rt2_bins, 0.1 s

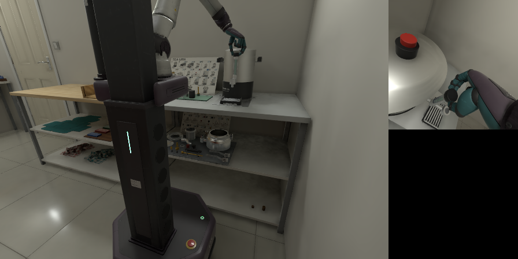R 561 -228 1065, 1 1 -100, 6 -100 -1, 24, tips 9 27 123, 25 65 125, 8 67 125, -10 40 62, -21 40 56. Base. Camera -598 -419 1044, 86 35 -37, 37 -93 -2

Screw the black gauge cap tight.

0 128 128 128 128 128 106 230 128 128 128 128 128 128 128 128 128 128 128 127 128 128 127 128 128 128
